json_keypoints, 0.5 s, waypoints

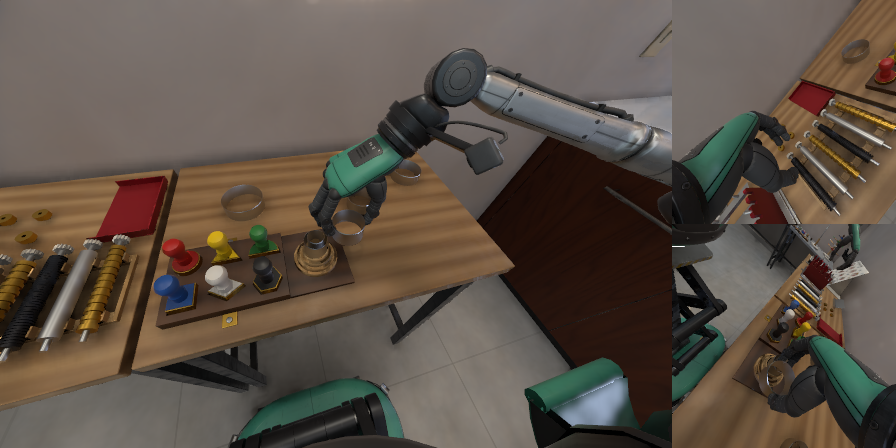R 387 -119 119, 0 0 -100, -1 100 0, 48, tips 16 14 124, 24 78 125, 6 78 125, -10 43 56, -22 42 51. L 416 474 203, 0 0 -100, -94 35 0, 42, tips 15 -18 124, 24 -76 125, 7 -75 125, -10 -41 66, -22 -39 59. Base. Camera 170 -23 398, 60 -21 -77, -26 -96 6
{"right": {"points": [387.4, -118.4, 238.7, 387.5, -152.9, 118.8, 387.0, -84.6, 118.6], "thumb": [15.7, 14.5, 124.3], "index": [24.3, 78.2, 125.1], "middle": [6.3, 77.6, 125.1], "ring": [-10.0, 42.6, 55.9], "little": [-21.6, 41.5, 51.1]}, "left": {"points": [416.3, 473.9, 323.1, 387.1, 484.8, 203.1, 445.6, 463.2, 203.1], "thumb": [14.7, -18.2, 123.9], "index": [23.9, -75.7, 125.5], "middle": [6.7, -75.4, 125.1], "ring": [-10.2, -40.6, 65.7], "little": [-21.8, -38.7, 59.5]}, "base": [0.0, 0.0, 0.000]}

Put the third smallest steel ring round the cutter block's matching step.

{"right": {"points": [399.0, -65.3, 223.4, 399.8, -91.7, 103.3, 399.4, -38.3, 103.4], "thumb": [16.4, 29.0, 122.3], "index": [23.5, 70.4, 124.1], "middle": [6.2, 70.8, 123.8], "ring": [-10.1, 42.8, 55.6], "little": [-21.0, 40.7, 51.9]}, "left": {"points": [416.3, 474.0, 323.2, 387.3, 484.8, 203.2, 445.6, 463.3, 203.2], "thumb": [14.8, -18.9, 124.0], "index": [23.9, -75.4, 125.1], "middle": [6.7, -75.5, 125.0], "ring": [-10.3, -40.7, 65.4], "little": [-21.5, -38.6, 59.5]}, "base": [0.0, -0.1, 0.000]}
